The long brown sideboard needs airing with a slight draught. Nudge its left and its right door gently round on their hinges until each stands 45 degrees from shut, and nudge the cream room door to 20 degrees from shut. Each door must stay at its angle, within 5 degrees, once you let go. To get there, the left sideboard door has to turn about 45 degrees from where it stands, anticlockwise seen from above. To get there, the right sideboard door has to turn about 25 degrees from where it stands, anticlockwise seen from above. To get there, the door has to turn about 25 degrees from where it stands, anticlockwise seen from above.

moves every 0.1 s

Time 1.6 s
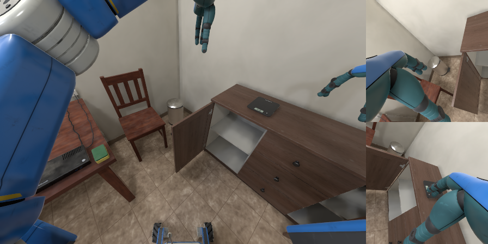C543 R609549321500600500500500600096t515488623i521606624m504606625e633557242 L515522368500600500500500400096t515512623i521394624m504394625e446508309 E500543

hold
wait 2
B500500499
B501501493
B503502483
B505504472
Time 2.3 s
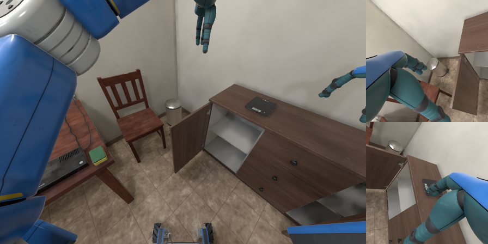C543 R610549320500600500500500600096t515488623i521606624m504606625e633557243 L515522368500600500500500400096t515512623i521394624m504394625e445508308 E500543

B506506461
B508507450
B510508440
B511509433
B512510426
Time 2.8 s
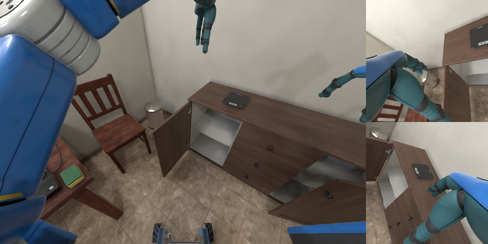C543 R610549320500600500500500600096t515488623i521606624m504606625e633557245 L515522368500600500500500400096t515512623i521394624m504394625e444508307 E500543

B512510422
B513511419
B513511417
B514511417
B513510420
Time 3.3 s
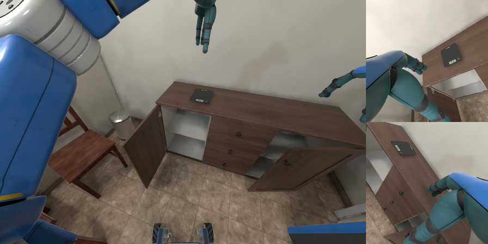C543 R610549320500600500500500600096t515488623i521606624m504606625e633558245 L515522368500600500500500400096t515512623i521394624m504394625e444508307 E500543

B513510424
B511509431
B510508437
B508507446
B507506457
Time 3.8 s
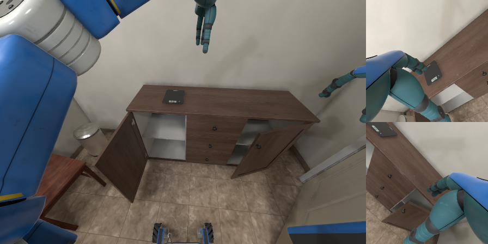C543 R610549320500600500500500600096t515488623i521606624m504606625e633558243 L515522368500600500500500400096t515512623i521394624m504394625e445508308 E500543

B505505467
B503503479
B501501490
hold
hold
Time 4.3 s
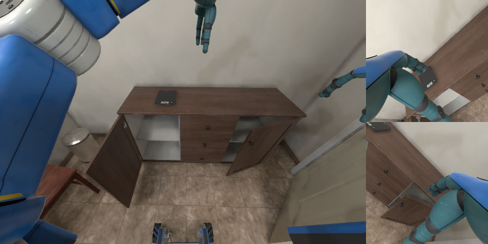C543 R610549320500600500500500600096t515488623i521606624m504606625e633557242 L515522368500600500500500400096t515512623i521394624m504394625e446508309 E500543

hold
hold
L488506495
L476514491500499500500
L463523488500498500500
L456528485500497500500
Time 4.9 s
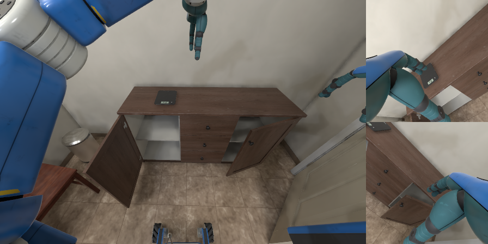C543 R609549320500600500500500600096t515488623i521606624m504606625e633557242 L507528366500600500501500400096t515512623i521394624m504394625e435511310 E500543

L453531483500497500500
L453531483499497500500e451517494
L453532483499497500500e451517490
L454531483499497500500e454517487
L454532483499497500500e455519484
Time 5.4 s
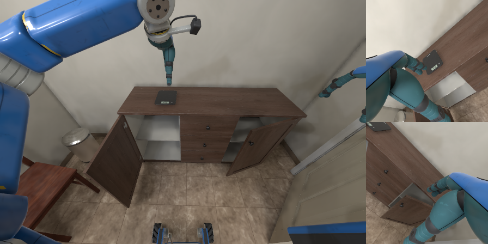C543 R610549320500600500500500600096t515488623i521606624m504606625e633558242 L484545358500600500506500400096t515512623i521394624m504394625e409521307 E500543

L454531484499497500500e457517480
L453532484
L453531484500498500500
L453531483500497500500
L454531483500497500500
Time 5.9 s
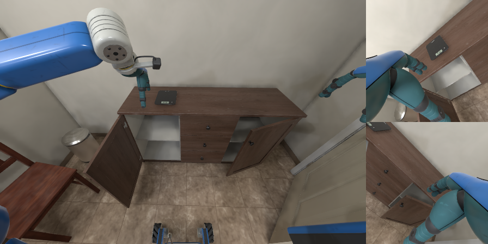C543 R610549320500600500500500600096t515488623i521606624m504606625e634558242 L461561350500600500511500401096t515512623i521394624m504394625e387529293 E500543

L454532484499497500500
L454532484499497500500
L453532484500497500500
L453531483500497500500
L453531483500497500500
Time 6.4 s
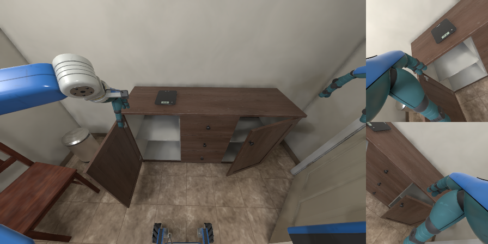C543 R610549320500600500500500600096t515488623i521606624m504606625e634558242 L438578343500600500516500401096t515512623i521394624m504394625e371533271 E500543

L453532484500497500500
L454532484500497500500
L454532484
L453532484500497500500
L454532483500497500500
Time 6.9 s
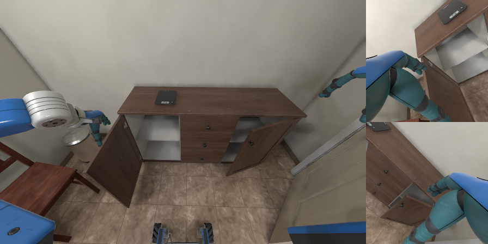C543 R610549320500600500500500600096t515488623i521606624m504606625e634558242 L414595335500600500521500402096t515512623i521394624m504394625e366529248 E500543

L454531483500497500500
L454531484500497500500
L453532484500497501500
L454532484500497500500
L454532484500497500500
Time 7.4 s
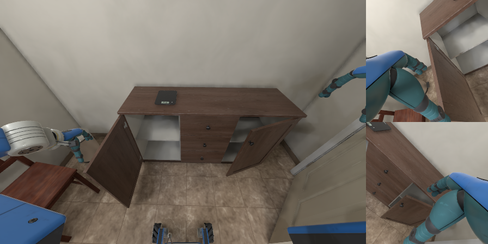C543 R610549321500600500500500600096t515488623i521606624m504606625e634558242 L391612327500600500525500403096t515512623i521394624m504394625e367523236 E500543

L454531484500497500500
L454531484500497500500
L456530484500497500500
L464525487
L474518490500498501500
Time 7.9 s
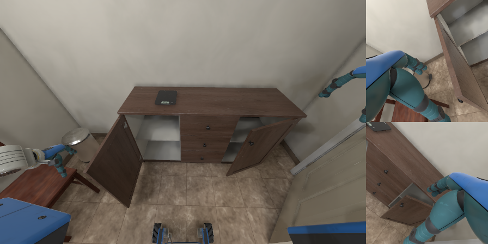C543 R610549321500600500500500600096t515488623i521606624m504606625e634557242 L369628320501600500530499405096t515512623i521394624m504394625e367524235 E500543

L486509494
hold
hold
hold
hold
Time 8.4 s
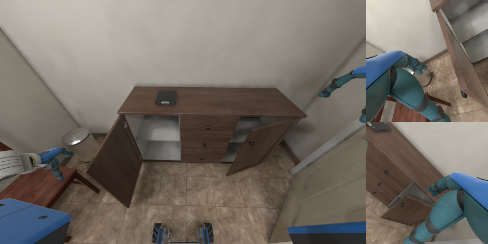C543 R610549321500600500500500600096t515488623i521606624m504606625e634557242 L365630319500600500531500405096t515512623i521394624m504394625e367525236 E500543

hold
L501497500
hold
hold
hold
L500511500
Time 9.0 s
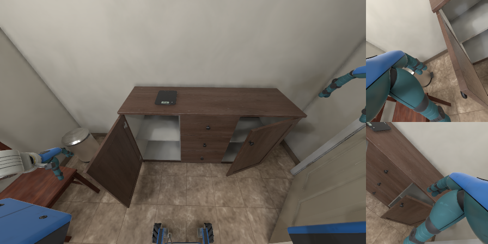C543 R610549321500600500500500600096t515488623i521606624m504606625e634557242 L365630319500600500531500405096t515512623i521394624m504394625e367524236 E500543

L500525500
L500538499
L500543500501500499500
L501546499
L504543499e496529521
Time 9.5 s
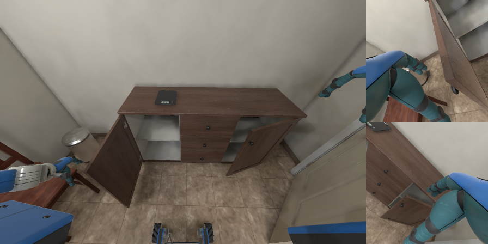C543 R610549321500600500500500600096t515488623i521606624m504606625e634557242 L366651319501600500531500405096t515512623i521394624m504394625e364536243 E500543

L510530499e498522516
R501500500 L517516500
R501508507500501500500 L521506497
R502519515500502500500 L525500498
R502530526500503500500 L529498499
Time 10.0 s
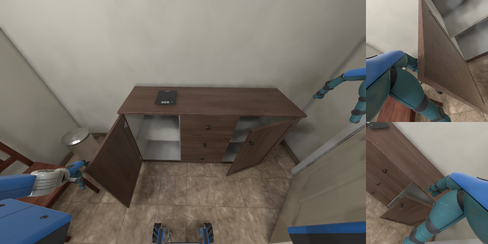C543 R610554325500600500502500600096t515488623i521606624m504606625e634558242 L375657319500600500531500405096t515512623i521394624m504394625e363543249 E500543

R502538534500504500500 L534499499
R503541537501505500500 L538499500
R503542537501505500500 L538499501
R502542537501504500500 L538498502
R502541537501504500500 L539499503
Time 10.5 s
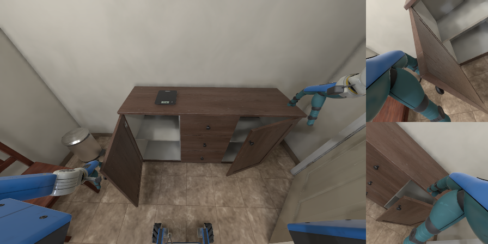C543 R611575344500600499510501600096t515488623i521606624m504606625e633559247 L394657319500600500531500405096t515512623i521394624m504394625e363547252 E500543

R502541537501505500500 L538499505
R502542538501505500500 L538499507
R502542538501504500500 L537499508
R502541537501504500500 L536499509e507517523
R502541537501505500500 L535499510e509517525
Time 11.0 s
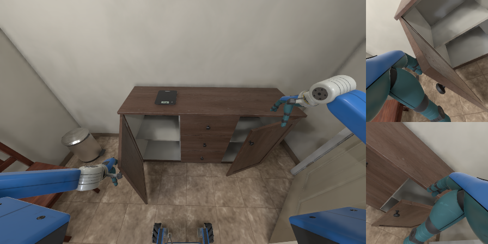C543 R613597363500600499518501598096t515488623i521606624m504606625e629568260 L413658323500600500531500405096t515512623i521394624m504394625e365557261 E500543

R502542537501505500500 L536499512
R501542538501504500500 L536499513
R501541537501504499500 L535498515
R501542537501505499500 L533499516
R502543536501505500500 L533499518
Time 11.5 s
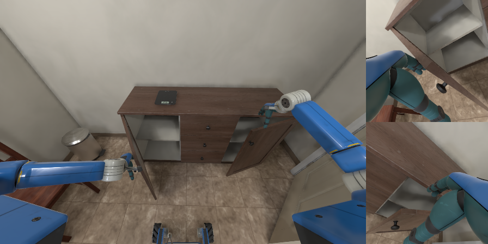C543 R614619382500600499526501597096t515488623i521606624m504606625e619580275 L431658331500600500531500405096t515512623i521394624m504394625e371567274 E500543

R501544531501504500500 L531498518e519515527
R501545525501504499500 L530498518e520512527
R501546517 L526498517
R501545511 L523499515
R500545505501500500500 L518499513
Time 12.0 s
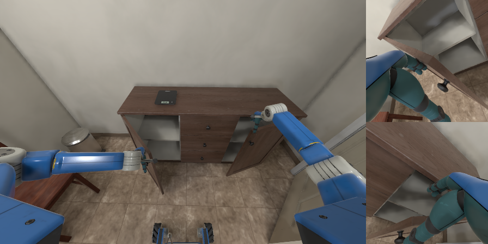C543 R614643393500600499530501595096t515488623i521606624m504606625e607588285 L444658339500600500531500405096t515512623i521394624m504394625e381573285 E500543

R499543501 L515498511
R499538498 L511498509
R499529498 L508499506
R500516499
hold
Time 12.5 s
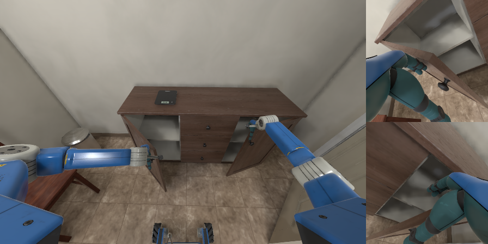C543 R614658393500600500530500596096t515488623i521606624m504606625e601593288 L449658343500600500531500405096t515512623i521394624m504394625e385576289 E500543

R500497499
L500498499
hold
hold
hold
R500496498 L499499499
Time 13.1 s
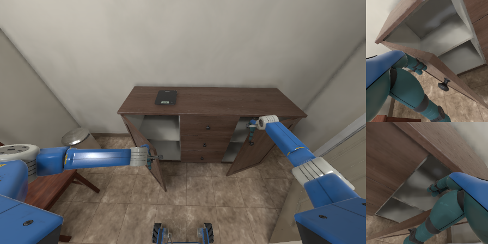C543 R614658393500600500530500596096t515488623i521606624m504606625e601593288 L449658343500600500531500405096t515512623i521394624m504394625e385576289 E500543

L499499498
hold
hold
hold
R502499491 L492495493
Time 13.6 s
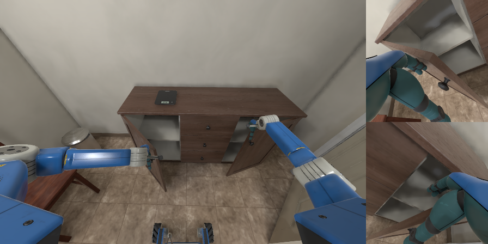C543 R614657392500600500530500596096t515488623i521606624m504606625e601593287 L449658343500600500531500405096t515512623i521394624m504394625e385576289 E500543

R504499482 L486488487500499501500
R507499475 L487473487e486479492
R507498474 L492458492500500500500e488472495
R508499470500501500500 L494448495e488466495
R509499466500502500500 L493446495499501500500
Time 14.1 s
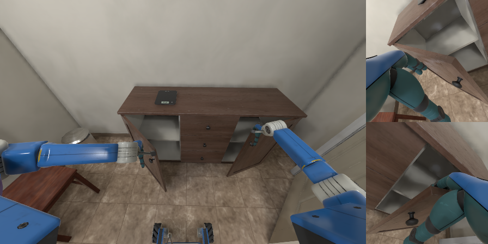C543 R618658380500600500530500595096t515488623i521606624m504606625e610596275 L443640338500600500531500405096t515512623i521394624m504394625e378565285 E500543

R512499462500502500500 L486452492500507500500
R513498463500502500500 L478464487500513500500
R514498463500502500500 L470474483500517500500
R514498464500502500500 L468482481500518500500
R516499466499502501500 L471487484500515500500
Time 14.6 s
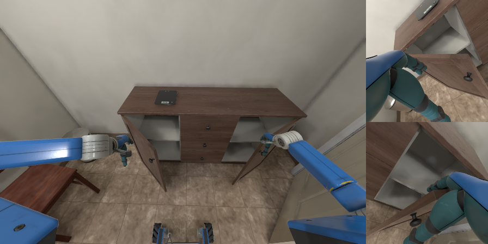C543 R625658362501600501534499594096t515488623i521606624m504607625e619595257 L431625332500600501507501400096t515512623i521394624m504394625e368546268 E500543

R517499468499502501500e514489474 L479491488500511500500
R516499472500502500500 L489495494499506500500
R515499476
R513499480500501500500
R511499484 L499500499
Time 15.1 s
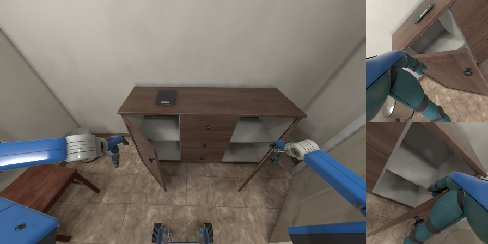C543 R633658349500600500536500593096t515488623i521606624m504607625e625590245 L427624330500600500500500400096t515512623i521394624m504394625e365540259 E500543

R508499488500501500500
R506498491500501500500
R503498495
hold
hold
